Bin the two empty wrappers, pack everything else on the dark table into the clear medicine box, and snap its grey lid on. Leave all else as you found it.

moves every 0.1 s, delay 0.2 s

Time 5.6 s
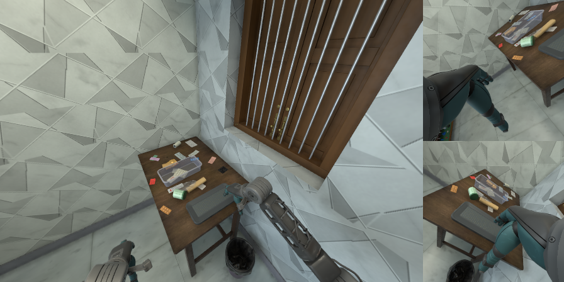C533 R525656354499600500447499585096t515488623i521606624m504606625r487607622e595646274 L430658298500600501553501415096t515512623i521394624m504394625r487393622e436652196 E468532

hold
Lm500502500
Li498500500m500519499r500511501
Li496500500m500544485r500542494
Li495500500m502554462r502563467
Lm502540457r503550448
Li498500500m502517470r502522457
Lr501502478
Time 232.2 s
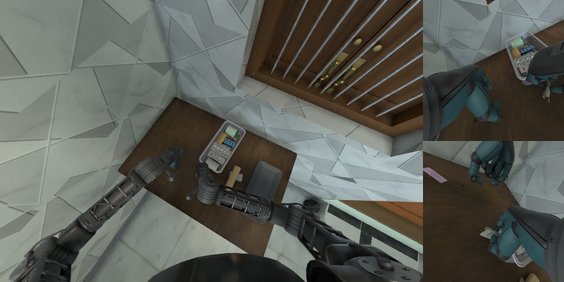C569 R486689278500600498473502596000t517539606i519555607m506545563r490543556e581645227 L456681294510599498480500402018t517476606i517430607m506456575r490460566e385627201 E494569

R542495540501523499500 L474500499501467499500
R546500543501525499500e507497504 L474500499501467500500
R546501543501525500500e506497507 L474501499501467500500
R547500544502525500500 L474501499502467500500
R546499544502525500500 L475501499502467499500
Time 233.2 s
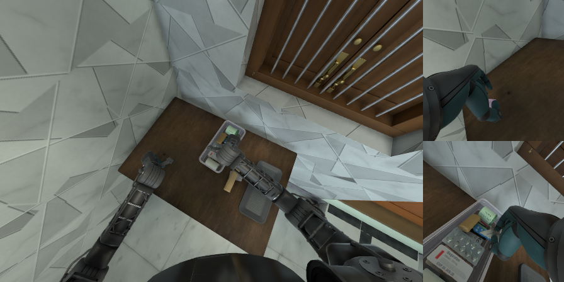C569 R527685317500600500549500587000t517539606i519555607m506545563r490543556e582644233 L429681293508599515581502442018t517476606i517430607m506456575r490459566e406640189 E494569

R504500503500502500500 L476501500501467499500e526511513
L477502500501467499500e526510516
L479504500501467499500e526508518
L481508500501470500500e523507518
L482513500501474500500
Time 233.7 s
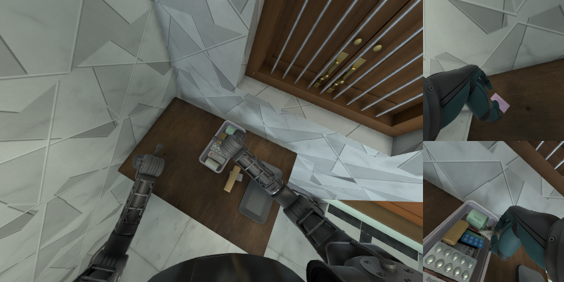C569 R531685320500600501556499583000t517539606i519555607m506545563r490543556e582643234 L416681293500598519600500496018t517476606i517430607m506456575r490459566e419646196 E494569

L485526500501484500500
L489538499500493500500
L495540498
L499531499
L500517501
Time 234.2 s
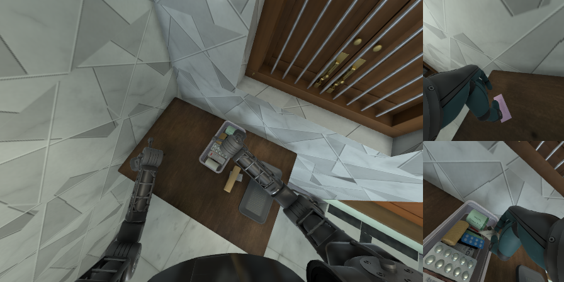C569 R530685320500600501556499583000t517539606i519555607m506545563r490543556e582643234 L409693293495598519596500527018t517476606i517430607m506456575r490459566e426647199 E494569

hold
hold
hold
hold
hold
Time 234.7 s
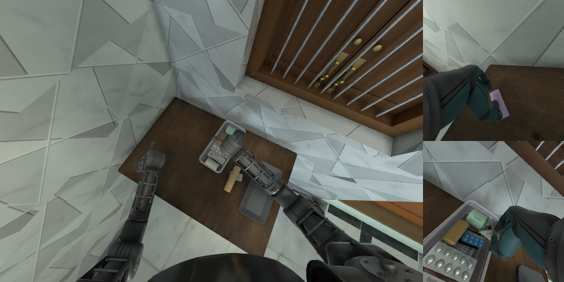C569 R530685320500600501556499583000t517539606i519555607m506545563r490543556e582643234 L408699293495598519596500527018t517476606i517430607m506456575r490459566e426647199 E494569

hold
hold
hold
hold
hold
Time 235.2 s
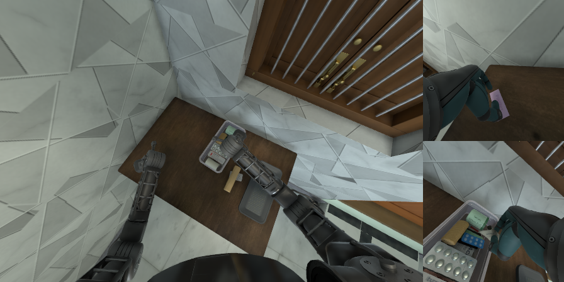C569 R530685320500600501556499583000t517539606i519555607m506545563r490543556e582643234 L408699293495598519596500527018t517476606i517430607m506456575r490459566e426647199 E494569

hold
hold
hold
Ri501495497
hold
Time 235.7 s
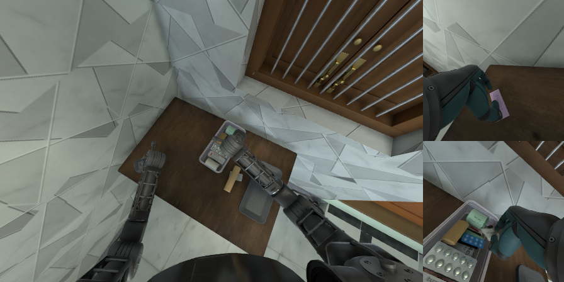C569 R530685320500600501556499583000t518540605i519555608m506545563r490543556e582643234 L408699293495598519596500527018t517476606i517430607m506456575r490459566e426647199 E494569

hold
hold
hold
hold
hold
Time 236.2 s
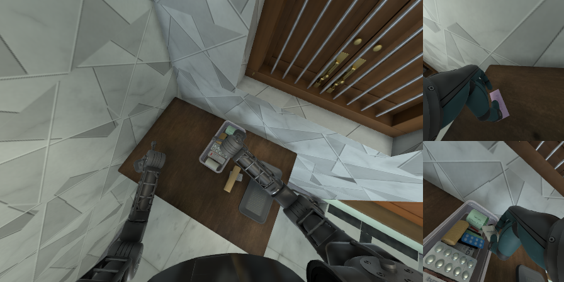C569 R530685320500600501556499583000t519540606i519555607m506545563r490543556e582643234 L408699293495598519596500527018t517476606i517430607m506456575r490459566e426647199 E494569

hold
hold
R498508501t500505498i501494497 L498510499e497499500
R496516501t500507496i502492495 L496520498e497499500
R495528501t501508496i502491495 L496524498e499500501
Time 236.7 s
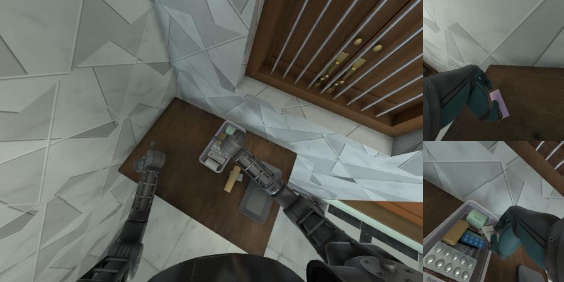C569 R530685320500600501556499583000t518540605i519555608m506545563r490543556e582643234 L408701293495598519596500527018t517476606i517430607m506456575r490459566e426647199 E494569

R496534501 L498522499
R498534500 L500520500
R499527500500499500500 L500518500e496499503
R500521499 L499512499e494499503
R500515500t502507497 L499506500t500495500i500505500e496499501
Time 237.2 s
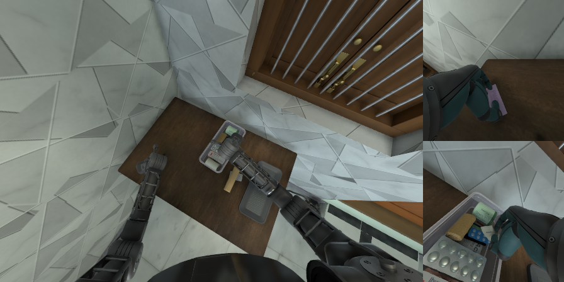C569 R529699321500600500556500583000t517541605i520555608m506545563r490543556e579644234 L407711293495598519596500527018t517476606i517430607m506456575r490459566e426647200 E494569

R500510500t501501499i500497497m500500502r500499502
Rt500490503i498508499m500500506r500499504
R499510498t500484501i497516499m500499510r500498509 Li500505501
Rt499483503i497516501m500499508 L499503498
Rm500499505r499500509 Lt500498501i501505501
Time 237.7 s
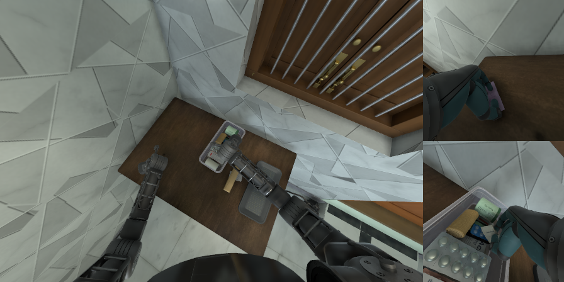C569 R529702321502600502555498583001t517536606i519559607m506545567r490541556e578644234 L407713293495598519596499527012t518472606i517434607m506457575r490459566e425647201 E494569

Rt500495500r499501508 Lt500497500i501505500
Rr499501507 Li501505500
Rr499502507 Lt500497500i500505500
Rr499502507 Lt500497501i500504501
Rr499503506 Lt500496501i500504501
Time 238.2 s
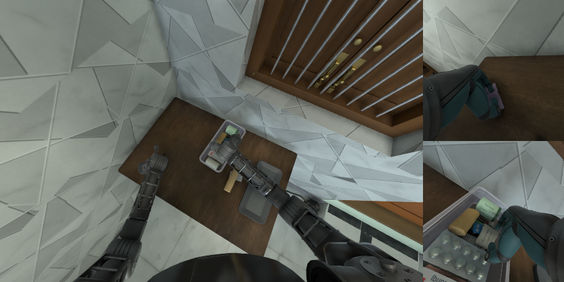C569 R528702321503600502555497583020t517522606i517572608m506543574r490538563e578645234 L407713293495598519596500527004t518469606i519442607m506457575r490459566e425647201 E494569

Rr500504506 Lt500496501i501504501
Rr500504506 Lt500496500i501505500
Rr500504505 Li500504499
Lt499497500i500504499
Rr499503503 Lt500500499i500502499m500500499
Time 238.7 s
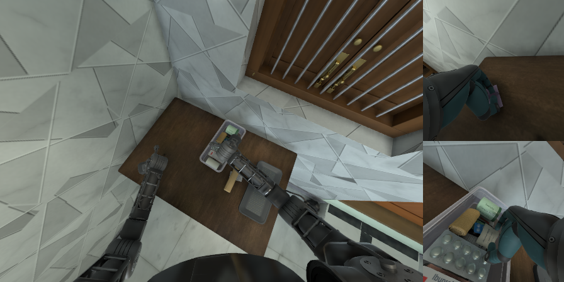C569 R528702322503600502555497583021t517522606i517572608m506543574r490541569e577645234 L407713293495598519596500527000t518464606i519448608m506457575r490459566e425647201 E494569

Lt500496498i501505497m500500497r500500498
Rr499502502 Lt501492496i502508495m500500497r500500497
Lt501491496i502509495m500500497r500500497
Rr500501501 Lm500500497r500500497
R502506496r500500501 L502500498m500500497r500500497
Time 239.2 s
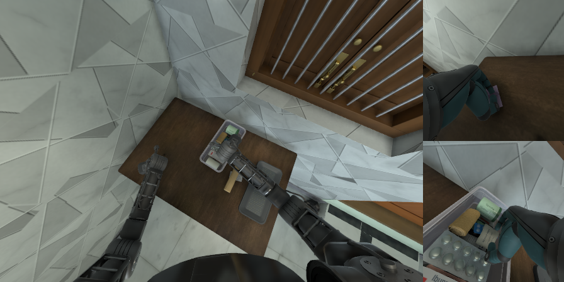C569 R528702322503600502555497583021t517522606i517572608m506543574r489543569e578644234 L407713293495598519596500527000t518463605i519449607m506456572r490459564e425647201 E494569

R502497496 L502497498m500500497r500500497
R502482497r500499500e509498501 L501491498m500500497r500500497
R500464499500500502500e510497503 L500483499m500500497r500499497
R501453501r501498497e509496504 L499472501500505500500m500500497r500499497
R502455499500499501500r501498497e508497503 L499462502500515500500m500500497
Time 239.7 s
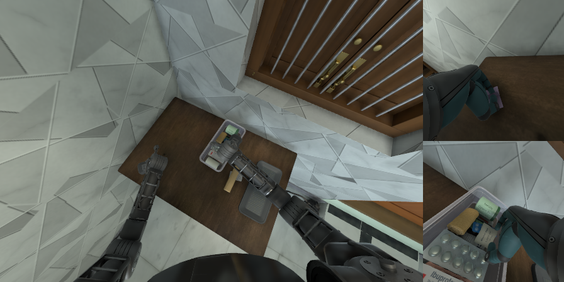C569 R529698321501600501555499583021t517522606i517572608m506543574r489542570e580644235 L407710292495598519596500527000t518463605i519450607m506456567r490459559e424647200 E494569

R505466497499493502500 L499457500500524500500m500499498r500499498
R507482497499483503500r500499499 L502458499500529500500t501491496m500499498
R509493497500475504500 L510463501500531500500r500499499e465485480
R512499496500471505500 L521470502500531500500e468485486
R512499495500470506500 L533479503499531501500
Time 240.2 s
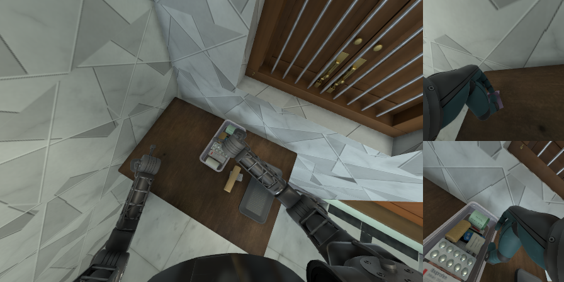C569 R531681320497600501537501593021t517522606i517572608m506543574r490540566e590641233 L409689293502598520599500488000t518462605i519450607m506455563r490457556e411643190 E494569

R513500495499470506500 L546490503499531502500i502509495
R514500496499470506500 L555497504499531503500
R514500496499470506500 L559499505499531503500e496499509
R513501496500470506500 L560500505499531503500e497500513
R513500496500470506500 L560500505499531503500i502509494e500501516
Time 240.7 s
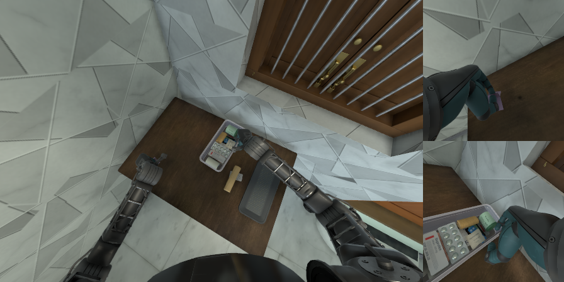C569 R536681317489599497491503600021t517522606i517572608m506543574r490540566e612630231 L428684294507599516582503443000t517463606i519450607m506455563r490457555e404640190 E494569

R512501497499474506500 L560500504499531503500t502490496e503503518
R510500498499480505500 L561500504499531503500e505503521
R505501499499487503500 L560500504499531503500e507504524
R502500499 L560500505498531503500e509504526
L560500505498531503500e512504529
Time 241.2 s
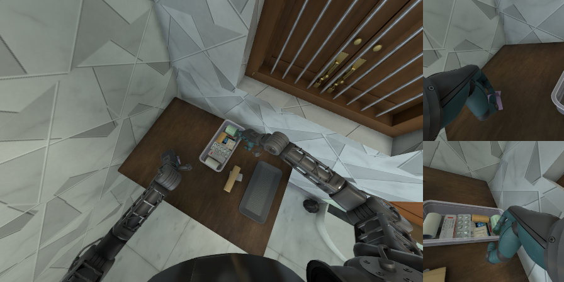C569 R542681315483598490450500587021t517522606i517572608m506543574r490540566e624618234 L459684296507599510541506409000t516462606i519450608m506455563r490457555e406641199 E494569

L561500505499531502500e513502531
L561500504499531502500
L560500504499531503500
L560500504499530503500
R500500500 L559500504498530503500
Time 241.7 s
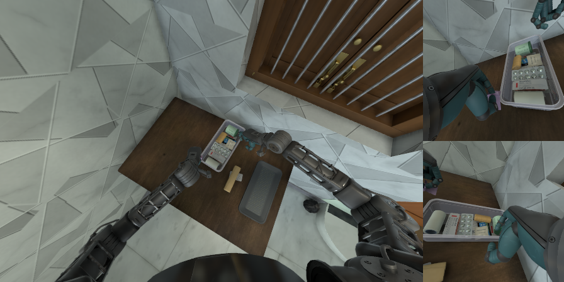C569 R542681315483598489448500585021t517522606i517572608m506543574r490540566e624618234 L492684298504600503482504402000t515462606i519450608m506455563r490457555e414642215 E494569

L551500503498526502500
L538499503499520501500
L522500502500512501500
L510500501
hold
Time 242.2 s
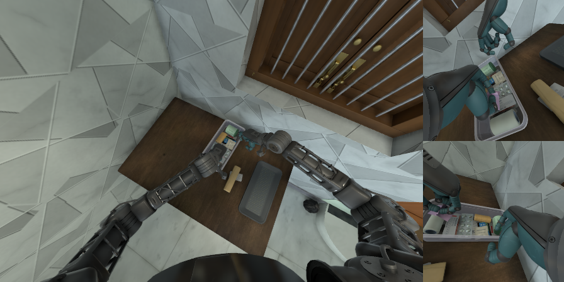C569 R542681315483598489448500585021t517522606i517572608m506543574r490540566e624618234 L514684299501600501447501415000t515462606i519450608m506455563r490457555e424641229 E494569

hold
hold
hold
hold
hold
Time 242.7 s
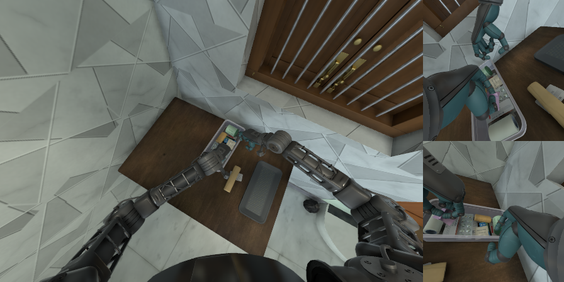C569 R542681315483598489448500585021t517522606i517572608m506543574r490540566e624618234 L515684299500600501445501416000t515462606i519450608m506455563r490457555e424641230 E494569

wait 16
L503510503e502499503
L506521505
L506532506
L504536503
L501532501
L500523500
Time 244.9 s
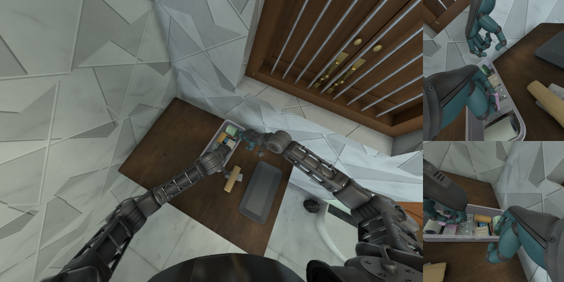C569 R542681315483598489448500585021t517522606i517572608m506543574r490540566e624618234 L517693301500600501445501416000t515462606i519450608m506455563r490457555e427641230 E494569

L500512501t504495497i501504496m500500502r500501502
L500506500t503502499i499494499m500501508r500501505
Lt502507501i498487501m500501506r500501507
Lt502508501i498486501m500500508r500500507
Li499491501m500500505r500501505
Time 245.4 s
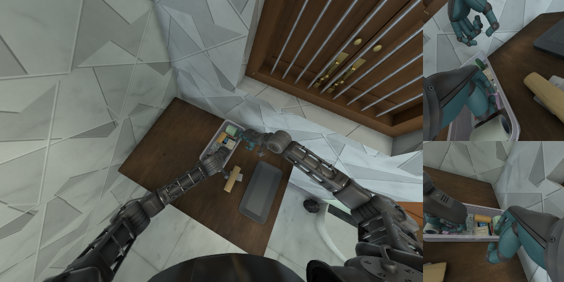C569 R542681315483598489448500585021t517522606i517572608m506543574r490540566e624618234 L517701301500600501445501416000t517464605i519444607m506456569r490458560e429642229 E494569

Li500497500m500501503r500501503
Lm500500502r500501502
Li500501500
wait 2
L500490500
L500477500
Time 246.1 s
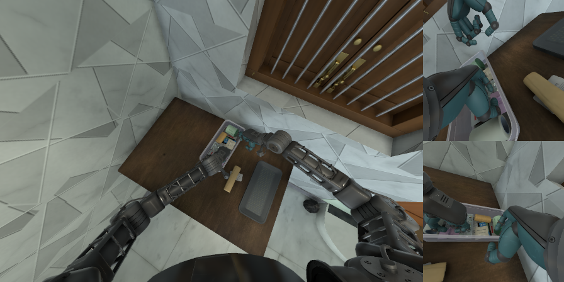C569 R542681315483598489448500585021t517522606i517572608m506543574r490540566e624618234 L517701301500600501445501416008t517470606i518436608m507456574r490460566e429642229 E494569

L499462501
R499500499t499496500i499506499 L495455500499499500500e489495507
R497501492500497500500t499491503i499509502 L480458496499498498500e477495501
R494502482500493500500t499492503 L463469492498496497500e464495491
R490504466500488500500i499503502 L445485487497495496500e451493478
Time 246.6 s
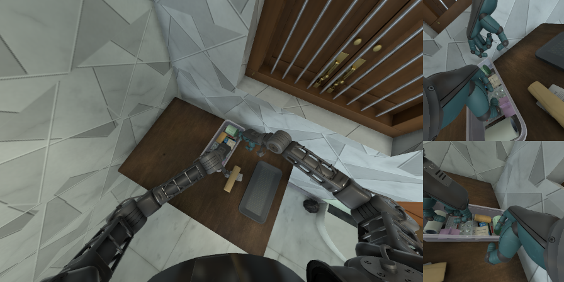C569 R542681314483598489447500585027t516518607i516577608m506543574r490540566e624618234 L514684301501600501446501416008t517470606i518436608m507456574r490460566e423640231 E494569

R486505453500484500500 L436495485497494496500e446489471
R484505445500481500500 L432500484497494495500
R482505443500479500500 L431501484497493495500
R482506443499479500500 L431500485497493495500
R483508446499480500500 L432500485497493495500
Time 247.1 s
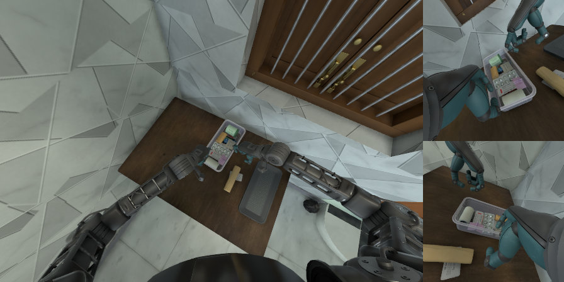C569 R534683289488598486423500564034t516513609i515580610m506543574r490540566e629613229 L481680293510599496456501410008t517470606i518436608m507456574r490460566e397634216 E494569

R488516458499485500500 L434500485497494495500
R493525473500490501500 L438501486497494496500
R497528488 L451500489498495497500
R499524496500498500500 L466500493499497498500
R501514500 L484500496
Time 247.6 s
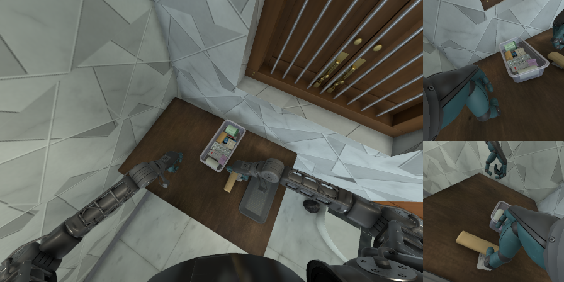C569 R530692273490598483412499548034t516513609i515580610m506543574r490540566e629615226 L453680286517598494465500406008t517470606i518436608m507456574r490460566e375615201 E494569

L494500499
hold
hold
hold
R495507499500499500500
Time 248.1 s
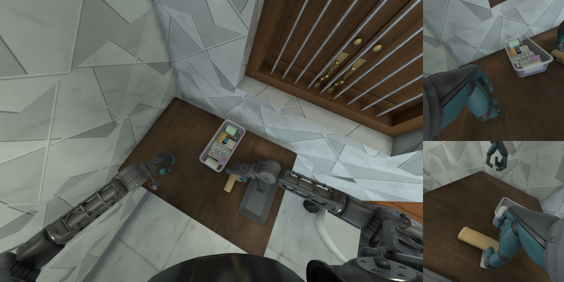C569 R530695273490598483412500548034t516513609i515580610m506543574r490540566e628616226 L449680285518598494465500406008t517470606i518436608m507456574r490460566e372611200 E494569

R491515498
R491520497499499500500
R495520498500499500500
R499519500
R501520500
R500519500
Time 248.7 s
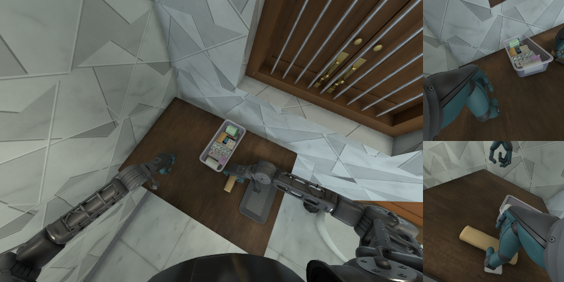C569 R527703272491598483411500546034t516513609i515580610m506543574r490540566e623621226 L449680285518598494465500406008t517470606i518436608m507456574r490460566e372611200 E494569

R500517500t500505497i501494497
R500511501t502512497i502488497
R500506500t502512498i502489498
R500503500t501510499i500495500
Ri500495500
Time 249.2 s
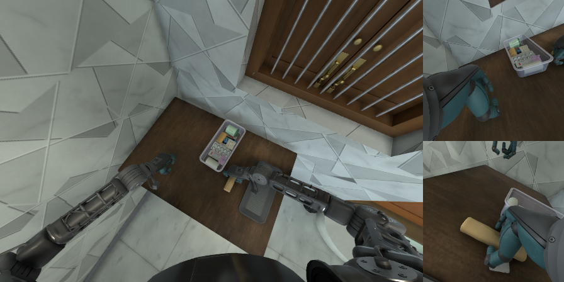C569 R527711273491598483411500546022t517521607i517572608m506543574r490540566e621624226 L449680285518598494465500406008t517470606i518436608m507456574r490460566e372611200 E494569

Rt499496499i500498499r500500499
Rt499497499i500496499m500500497r500500497
Rt500499499i501497499
Rm500500497r500500497
Rt500502500i500498500m500500497r500500497
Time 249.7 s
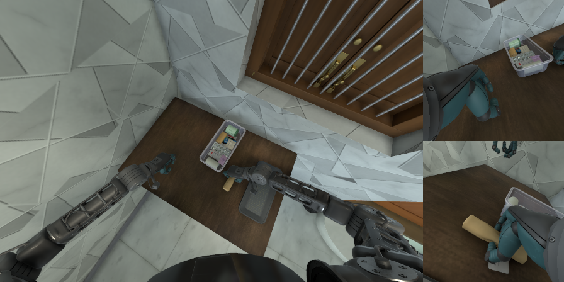C569 R527711273491598483411500546018t517522606i517566607m506543572r490540564e621624226 L449680285518598494465500406008t517470606i518436608m507456574r490460566e372611200 E494569

Rt500502500i500498500r500501498
Ri500498500m500500498r500501498
Rt500502500i500497500
hold
Rt500502499
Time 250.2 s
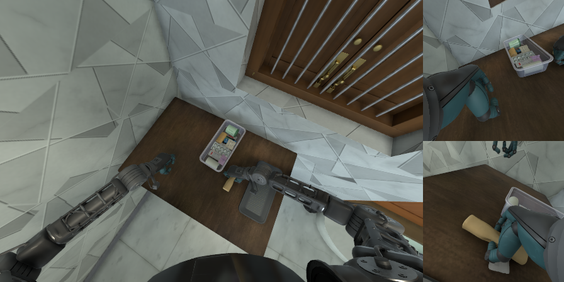C569 R527711273491598483411500546014t517524606i518564607m506544568r490541560e621624226 L449680285518598494465500406008t517470606i518436608m507456574r490460566e372611200 E494569

Rt500503499i500497499
hold
hold
R500492500
R500481500
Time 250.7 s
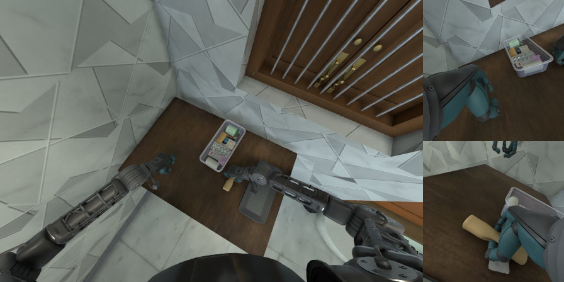C569 R527711273491598483411500546011t517527606i518563607m506544568r490541560e621624226 L449680285518598494465500406008t517470606i518436608m507456574r490460566e372611200 E494569

R500466500i500498500m500500501
R500456500r500500501
R500450501m500500502r500500502
R500450501m500500502
R499450500m500500502r500500502
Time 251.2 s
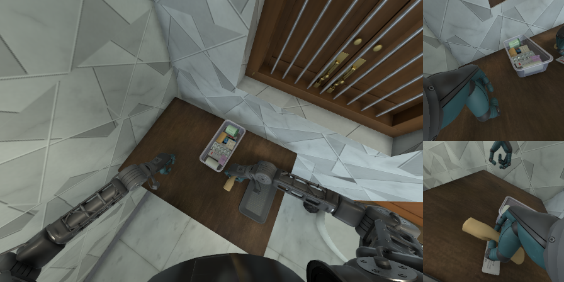C569 R527695272491598483411500546011t517527606i518563608m506544569r490541561e626618227 L449680285518598494465500406008t517470606i518436608m507456574r490460566e372611200 E494569

R499452500m500500502
R499460500
R500471500t499500500
R500485500m500500501r500499501
hold
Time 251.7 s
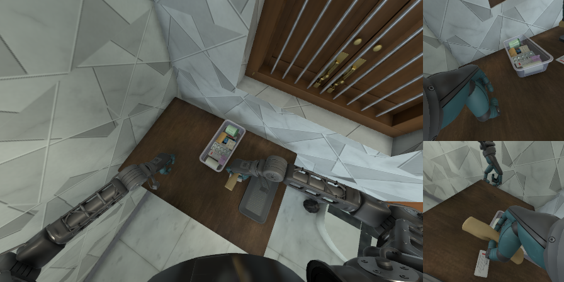C569 R527673272491598483411500546011t517527606i518563608m506543571r490541563e632610229 L449680285518598494465500406008t517470606i518436608m507456574r490460566e372611200 E494569

hold
hold
hold
hold
hold
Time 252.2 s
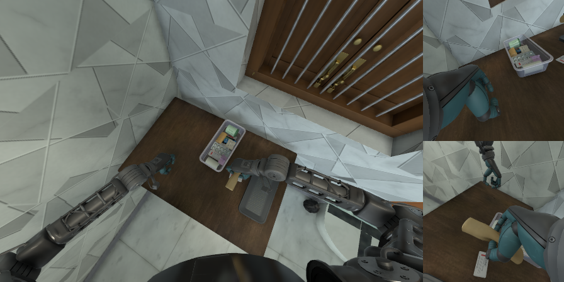C569 R527672273491598483411500546012t517526607i518563608m507543572r490540564e632609229 L449680285518598494465500406008t517470606i518436608m507456574r490460566e372611200 E494569

hold
hold
Rm500500501
hold
hold
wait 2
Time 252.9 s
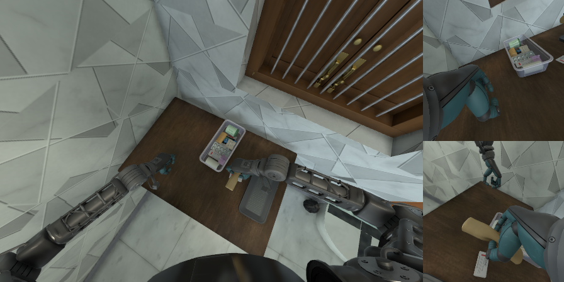C569 R527672272491598483411500546012t517526607i518563608m507543572r490540564e632609229 L449680285518598494465500406008t517470606i518436608m507456574r490460566e372611200 E494569

hold
hold
hold
hold
hold
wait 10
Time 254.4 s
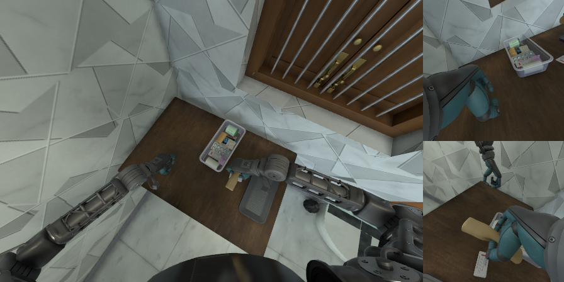C569 R527672272491598483411500546012t517526607i518563608m507543572r490540564e632609229 L449680285518598494465500406008t517470606i518436608m507456574r490460566e372611200 E494569

R503499508500503500500 L510501499499499500500t499505501i499495500
R507499519500507500500 L522502498t498514502i498485500
R513499535500513500500 L542502496
R517500547500517500500 L555502494500500499500t498509500e531536508
R520500555500520500500 L565503493t500503499e540541509
R521499558501521500500 L567503493500499500500e546541510
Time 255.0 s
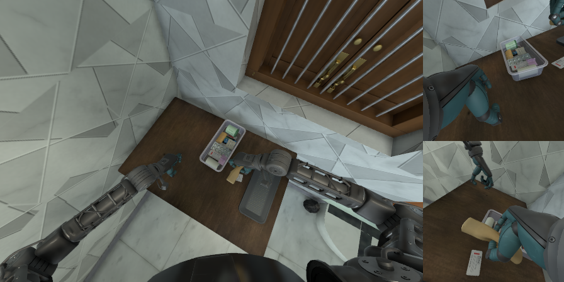C569 R532672287488598484422500562012t517526607i518563608m507543572r490540564e632609230 L466681283519598493466500406030t515484607i516422608m507456574r490460566e380622202 E494569

R521499557501521500500 L568503492
R520500553501520500500 L568502492500499500500
R515500541500516500500 L568502493
R510500528500511500500 L568503493499499499500
R505499514 L568503492
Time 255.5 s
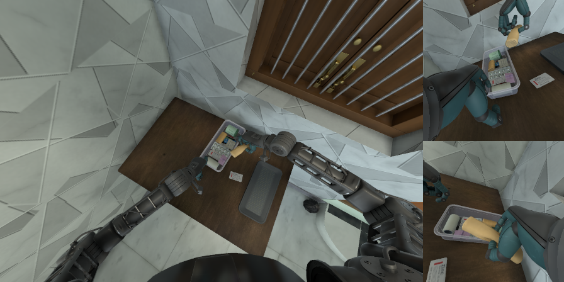C569 R541672311483598488444500583012t517526607i518563608m507543572r490540564e627614234 L497682280519598493468499405030t516484607i516421608m507456574r490460566e406640206 E494569

R502500505501502500500 L567503492e556515510
L565506493500499500500e554511510
L560512493e550507507
L544524494e536503502
L525534496
